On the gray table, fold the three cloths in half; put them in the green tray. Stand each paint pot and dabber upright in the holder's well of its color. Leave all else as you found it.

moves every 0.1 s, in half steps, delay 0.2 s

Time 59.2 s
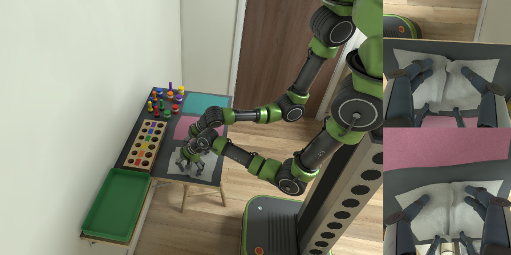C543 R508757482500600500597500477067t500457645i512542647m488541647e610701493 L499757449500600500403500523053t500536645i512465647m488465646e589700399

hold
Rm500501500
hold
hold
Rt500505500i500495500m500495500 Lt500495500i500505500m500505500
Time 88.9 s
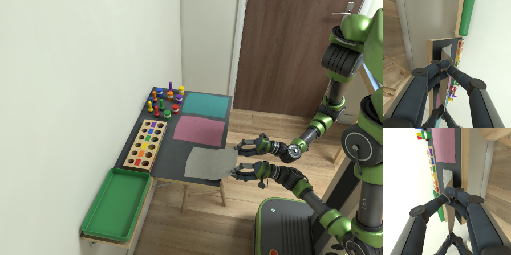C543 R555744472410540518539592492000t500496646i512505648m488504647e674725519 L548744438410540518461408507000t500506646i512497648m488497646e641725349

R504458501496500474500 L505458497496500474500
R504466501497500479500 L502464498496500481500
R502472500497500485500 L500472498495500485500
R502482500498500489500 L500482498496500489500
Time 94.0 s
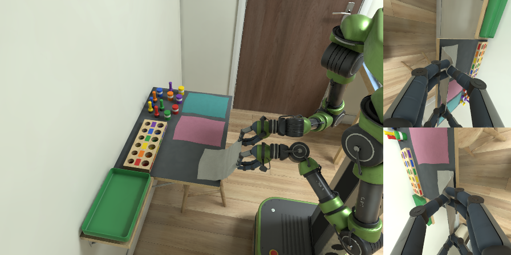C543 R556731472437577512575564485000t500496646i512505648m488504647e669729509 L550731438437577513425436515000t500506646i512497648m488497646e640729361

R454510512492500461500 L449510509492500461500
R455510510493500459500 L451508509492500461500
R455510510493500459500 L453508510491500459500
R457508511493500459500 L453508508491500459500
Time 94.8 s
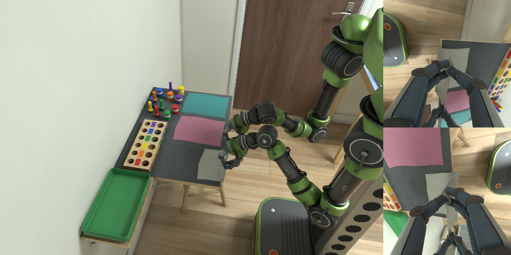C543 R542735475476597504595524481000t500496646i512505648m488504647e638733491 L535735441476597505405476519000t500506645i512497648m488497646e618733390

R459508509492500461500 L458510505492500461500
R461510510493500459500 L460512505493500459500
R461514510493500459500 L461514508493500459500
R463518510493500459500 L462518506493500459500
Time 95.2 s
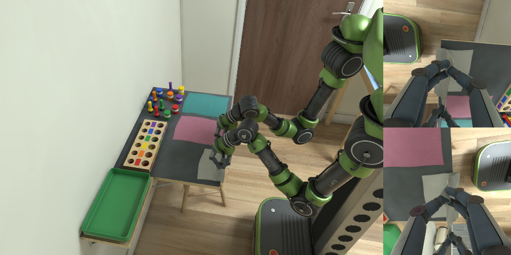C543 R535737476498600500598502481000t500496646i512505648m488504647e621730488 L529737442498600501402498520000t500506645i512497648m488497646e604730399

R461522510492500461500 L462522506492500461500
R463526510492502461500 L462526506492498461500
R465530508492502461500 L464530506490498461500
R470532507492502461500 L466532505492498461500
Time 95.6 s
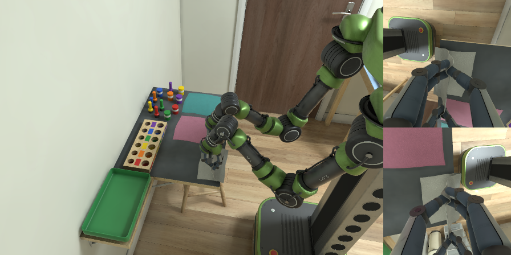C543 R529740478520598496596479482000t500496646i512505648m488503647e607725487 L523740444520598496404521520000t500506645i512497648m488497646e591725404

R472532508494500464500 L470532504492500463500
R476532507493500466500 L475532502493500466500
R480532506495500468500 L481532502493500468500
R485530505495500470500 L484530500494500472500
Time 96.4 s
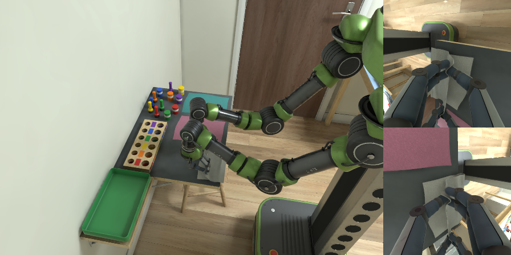C543 R522750479556582489581443485000t500496646i512505648m488503647e589714489 L515750445556582489419557517000t500506645i512497648m488497646e573714411

R497514503498500489500 L498514500498500489500
R500508502499500494500
L500506498
R502502500
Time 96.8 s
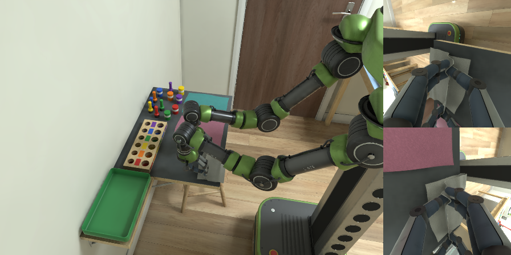C543 R521753479562578488576437485000t500496646i512505648m488503647e585711489 L514753445562578488424563516000t500506645i512497648m488497646e570711411

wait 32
R502500502 L500498498
R500498502t500522485i500482489m500483490 Lt500478486i500518489m500514491
Rt500496497i500505498m500506498 L498496500t500503497i500494498m500491499
R497496503t500475500i500522500m500523500 L496496499t500523501i500470500m500470501
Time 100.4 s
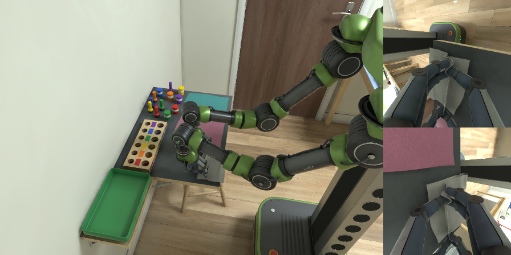C543 R521753479563577488575436486000t500496646i512505648m488503647e585711489 L514753445563577488425564515000t500506645i512497648m488497646e570711412

R493494503t500469501i500529500m500530500 L492494500t500531501i500472499m500472501
R489492502t500466501i500529501m500529501 L489492502t500533502i500472500m500470501
R483490502t500481500i500520500m500520500 L483490502t500518500i500483499m500484500
R478488505i500510500m500510500 L479488503i500491500m500492500
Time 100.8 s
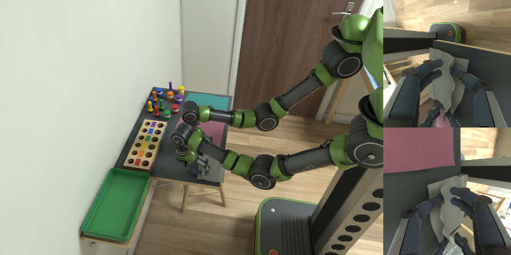C543 R520753480563577488575436485034t500473646i512524647m488524647e584710489 L513753445563577488425564515037t500527646i512474647m488473647e568710412

R472486506501500504500t500494500 L472486506499500504500t500506500
R468482505500500508500 L468482507500500508500t500506500
R476480505502500511500t500498500 L476480505501500513500t500502500
R487478503503500515500t500501500 L487478503503500515500t500499500
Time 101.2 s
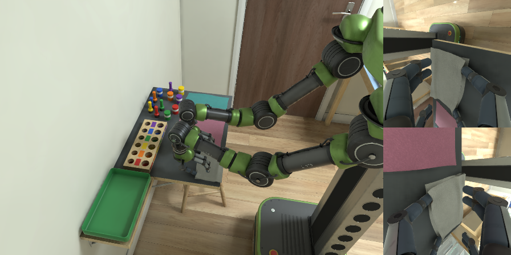C543 R516751481562577488576437485061t500460645i512538647m488538647e580707489 L509751446562577488424564515060t500539646i512462647m488462647e565706413

R495472503503500521500 L494474501503500521500
R497470503506500526500 L498470502506500526500
R499468504507500532500 L500468502507500532500
R502470502508500537500 L502470500508500537500
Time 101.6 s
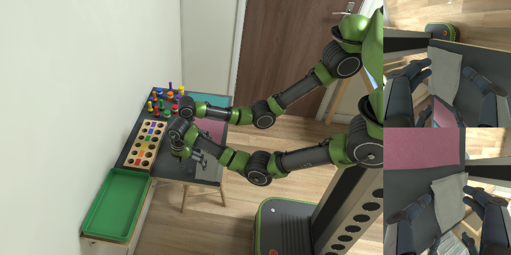C543 R513748481556582489580442485061t500460645i512538647m488538647e581708489 L506748447556582489420558516060t500540646i512462647m488462647e566707413

R508474500507500541500 L507474497507500541500
R513480499507500543500 L513480497507500541500
R519484496509500541500 L519484496507500541500
R524486495509500541500 L526486496509500541500
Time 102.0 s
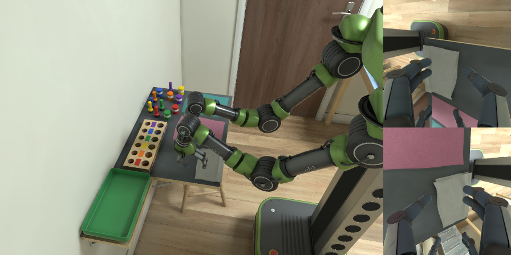C543 R513743482536593493591463482060t500461645i512538647m488538647e591716489 L505743447536593493409537518060t500539646i512462647m488462647e575715410

R530486495509500541500 L530486495509500543500
R534488493507500541500 L534488493509500543500
R539488492507500543500 L536488494507500543500
R541490493507500543500 L539490492507500541500
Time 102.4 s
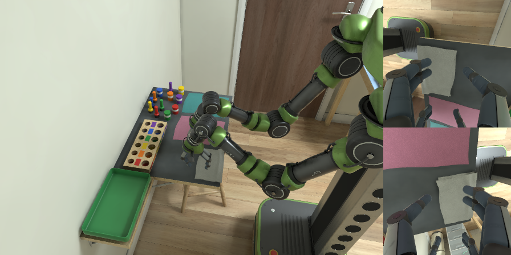C543 R516741481513599498597486481060t500461645i512538647m488538647e604723488 L509741446513599498403513519060t500539646i512462647m488462647e588723406

R543492493509500543500 L543490491507500541500
R543492491509500541500 L543492491509500541500
R543494491509500541500 L545494492509500543500
R545494492509500541500 L545496492509500543500
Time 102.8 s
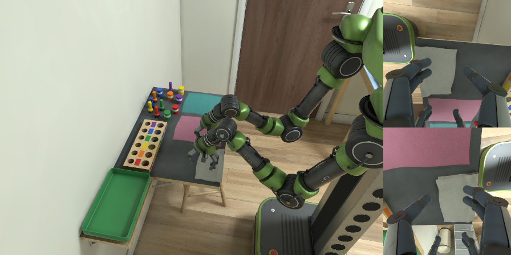C543 R521740480489599502598511481060t500461645i512538647m488538647e621730488 L514740445490599502402490519060t500539646i512462647m488462647e602730399

R545496492507500541500 L545496492507500541500
R543496491507500543500 L543496491507500541500
R541498493507500543500 L541498491507500541500
R541500493509500543500 L541502491509500543500
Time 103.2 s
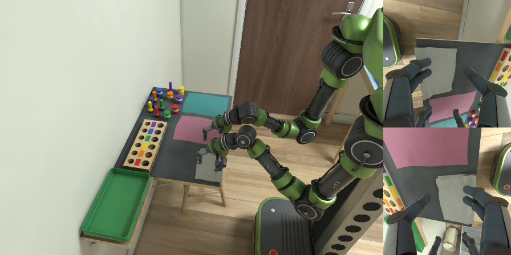C543 R528739479467594507592534482060t500461645i512538647m488538647e639733491 L521739444467594507408466518060t500539646i512462647m488462647e618733390

R543504491509500543500 L541506491509500543500
R545510492509500543500 L545508492509500543500
R547514490509500541500 L547514492509500543500
R547520490509500541500 L549518491509500543500
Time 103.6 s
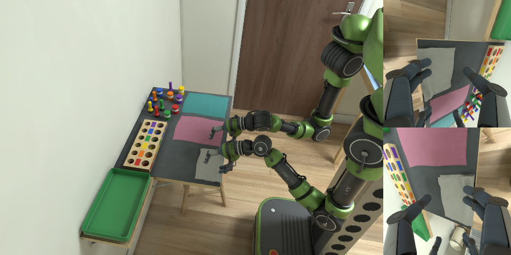C543 R533739478448585511583553483060t500461645i512538647m488538647e652733495 L526739443448585510417447516060t500539646i512462647m488462647e629733381

R547524490509498541500 L549524491507502543500
R547528490509498543500 L547528490507502543500
R547530490509498543500 L547530492507502543500
R545532490509498543500 L545532494509502543500
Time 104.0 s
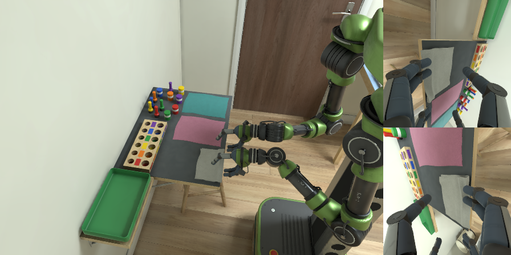C543 R541742477428568515566574487060t500461645i512538647m488538647e670730506 L534742441427567513434426512060t500539646i512462647m488462647e641730364

R539532490509498543500 L540534495509500543500
R535534492507498543500 L534534495509500543500
R528534492506498545500 L530534496509502543500
R524534493506498545500 L525534498509502543500
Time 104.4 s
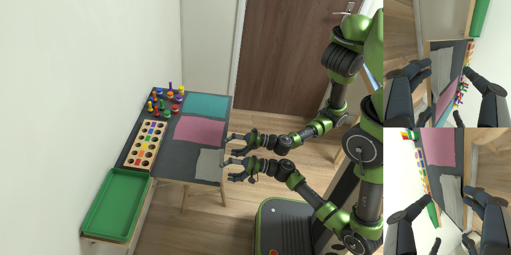C543 R548747475414548518547588491060t500461645i512538647m488538647e674727513 L541747440414548516453412509060t500539646i512462647m488462647e642727356

R520538494509500543500 L521538497509502541500
R516540493508500539500 L517540498508502539500
R513542495507500534500 L513542499507500534500
R509542496505498530500 L510542500505500532500
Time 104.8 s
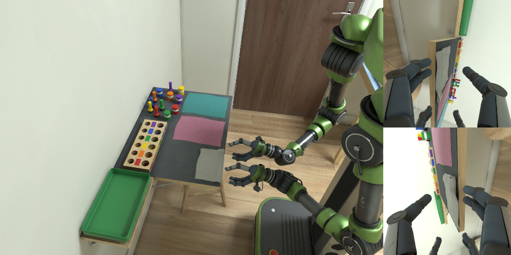C543 R551752475406528519527596494060t500461645i512538647m488538647e673727514 L544752439406528518472404505060t500539646i512462647m488462647e640728355

R507538497506500526500 L508538500506500526500
R504534499505500522500 L506534499505500522500
R504528499504500517500 L504528501504500517500
R502520498503500513500 L502522500501500513500
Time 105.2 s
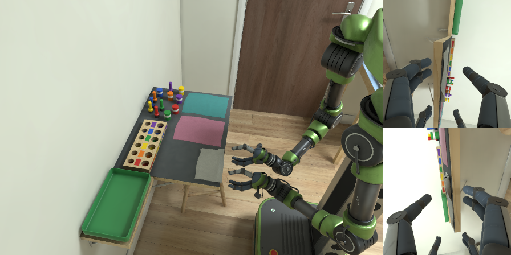C543 R553758474402509519509600498060t500461645i512538647m488538647e668729511 L546758439402509519491400502060t500539646i512462647m488462647e637730361

R502512500500500508500 L502512500500500508500
hold
hold
L500500500
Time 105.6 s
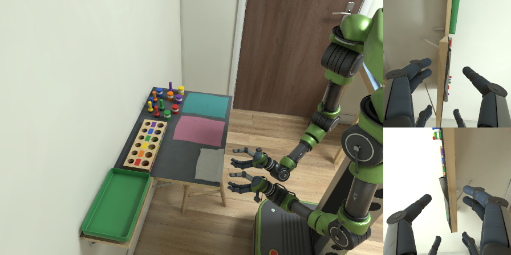C543 R553762474402500519500600500060t500461645i512538647m488538647e664731507 L546762439402501519500400500060t500539646i512462647m488462647e635731366

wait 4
L500500500
hold
hold
B500497500
B500487500
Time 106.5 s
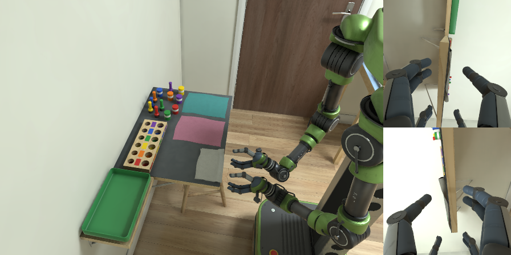C543 R553762474402500519500600500060t500461645i512538647m488538647e664731507 L546762439402500519500400500060t500539646i512462647m488462647e635731366

B500473501
L501498506 B500460501
B499450501
B499442501
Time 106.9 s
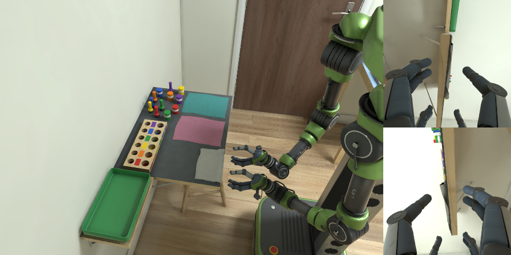C543 R555762483402500519500600500060t500461645i512538647m488538647e666731517 L548762448402500519500400500060t500539646i512462647m488462647e637731376

B500439502
R500500498 B500439502
B499443501
B499450501
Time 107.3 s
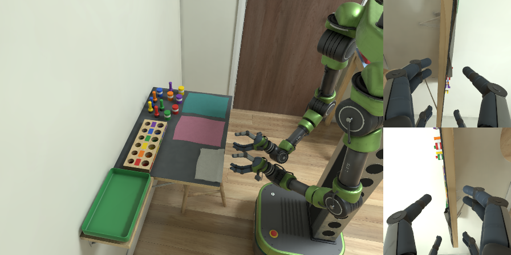C543 R560762508402500519500600500060t500461645i512538647m488538647e670731542 L553762473402500519500400500060t500539646i512462647m488462647e642731401

B500460501
R501498496502500500500 B500472501
B500486500
hold
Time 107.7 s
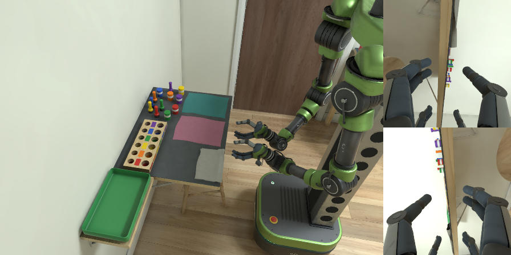C543 R563762525402500518500600499060t500461645i512538647m488538647e673731557 L556762490402500518500400501060t500539646i512462647m488462647e646731416

hold
hold
hold
hold
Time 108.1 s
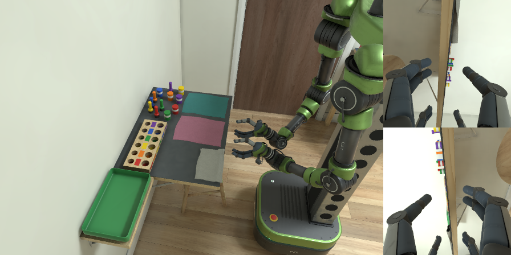C543 R563762526402500518500600500060t500461645i512538647m488538647e674731560 L556762491402500518500400500060t500539646i512462647m488462647e646731419

hold
hold
hold
R496500501t500505500i500495500m500495500 L494500501t500495500i500505500m500505500
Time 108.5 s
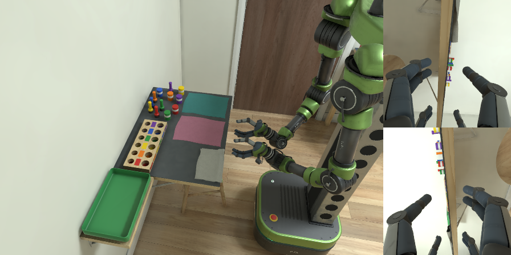C543 R563762527402500518500600500060t500461645i512538647m488538647e674731560 L556762491402500518500400500060t500539646i512462647m488462647e646731419

R489502504 L487502503
R478504507t500505500i500495500m500495500 L476502505t500495500i500505500m500505500
R470504507t500505500i500494500m500495500 L468504507t500495500i500505500m500505500
R461506510500502500500i500496499m500496499 L459504507500502500500t500492499i500506499m500506499
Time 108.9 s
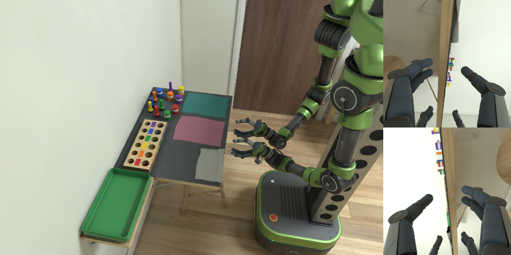C543 R562762527402500518500600500052t500465645i512534647m488534647e673731559 L554763492402500518500400500052t500535646i512466647m488466647e646731421

R455506510t500514497i500489498m500489498 L453504510t500497500i500503500m500503500
R450504511t500504499i500496499m500497499 L448502511t500491498i500507499m500507499
R446502512t500499500i500501500m500500501 L446502510t500502500i500499500m500499500
R446500512i500504501 L444500510i500499500m500499500
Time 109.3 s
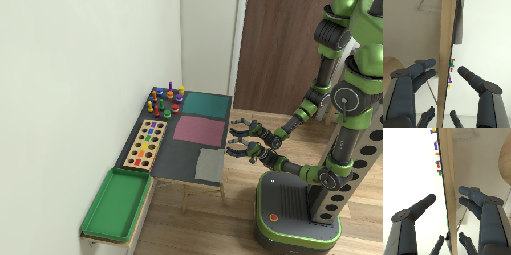C543 R555763529402500519500600500034t500475644i512526646m488526646e670732555 L547763493402500519500400500041t500529645i512471647m488471646e645732426

R446498510m500503501 L444500510
R447498508m500501500 L444498510
R449498509 L446498510
R453502510 L453502510
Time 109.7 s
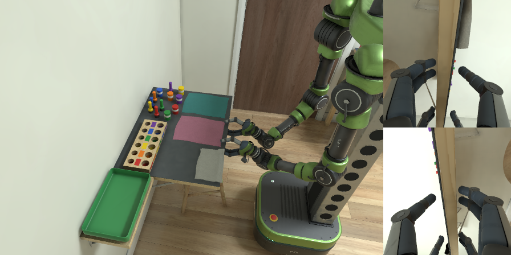C543 R547763530402500519500600500043t500469645i512530647m488530647e666733551 L539764495402500519500400500043t500531645i512470646m488471646e642733430

R461506510 L459504509
R474512506 L472514506
R487518503 L485518503
R496518501 L494520501
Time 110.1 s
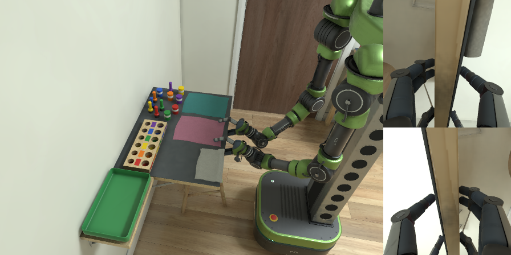C543 R539764532402500519500600500044t500469645i512530647m488530647e660733548 L530764497402500519500400500044t500531645i512470646m488471646e637734437

R500516500 L498516500
R500512500 L500510500
R502506498 L502506498
L504502499t500498500
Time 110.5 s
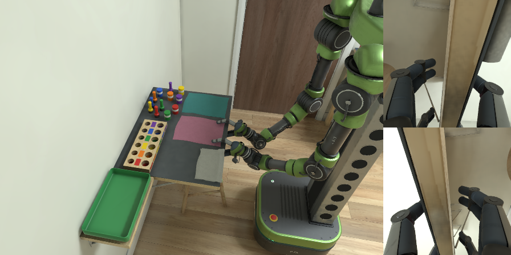C543 R538767532402500519500600500045t500468645i512530647m488530647e657734547 L529767497402500519500400500044t500532645i512470646m488471646e635734438

R507502497t500503500 L509502498
R511500496 L513500497
R517500496t500504500 L519500496t500496500
R523500497t500505500 L526500496t500495500
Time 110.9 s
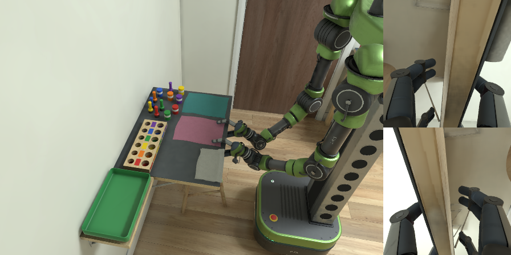C543 R538768532402500519500600500047t500466646i512530647m488530647e657734547 L530768497402500519500400500046t500534646i512470646m488471646e635734439

R526500496t500505500 L528500494t500494500
R528500496t500506500 L530500495t500494499
R528500494t500506499 L530500493t500494499
R528502494t500506499 L530500493
